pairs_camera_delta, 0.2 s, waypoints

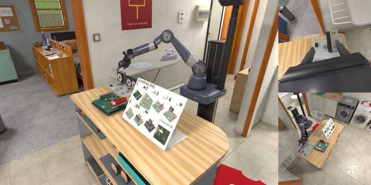R -174 -225 1661, -45 47 76, 71 -33 62, 71. Base. Camera 666, -2 -91 -42

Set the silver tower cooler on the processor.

position x=-1 y=-19 z=+37 rotation rx=-3.1 ry=+5.6 rz=+2.3 | base forward=+0 left=+0 turn_left=+0.0
